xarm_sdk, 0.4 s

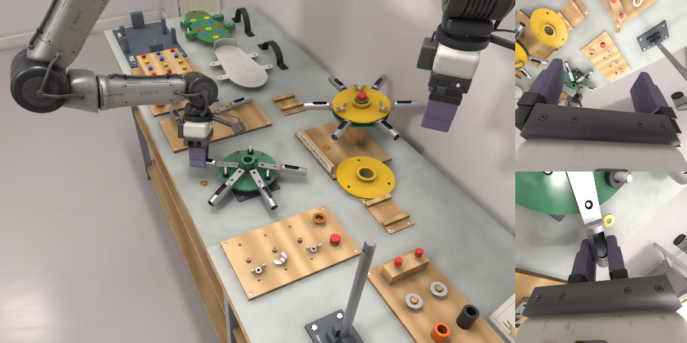R 108 -231 47, 21 -30 -93, 56 -74 36, 19. L 579 -120 375, 0 0 -100, 36 -93 0, 94. Base. Camera 755 -727 756, -49 54 -68, 74 68 0
right.set_servo_cartesian([108.2, -230.8, 46.6, 158.7, 0.5, 37.1])
right.set_gripper_position(172)
left.set_servo_cartesian([578.9, -120.1, 374.7, 179.8, 0.0, 20.8])
left.set_gripper_position(849)
base.move(0.0, 0.0, 0.0)

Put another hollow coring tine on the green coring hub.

right.set_servo_cartesian([108.2, -230.8, 46.7, 158.7, 0.4, 37.1])
right.set_gripper_position(308)
left.set_servo_cartesian([578.8, -120.0, 374.6, 179.8, 0.0, 20.8])
base.move(-0.1, 0.0, 0.0)
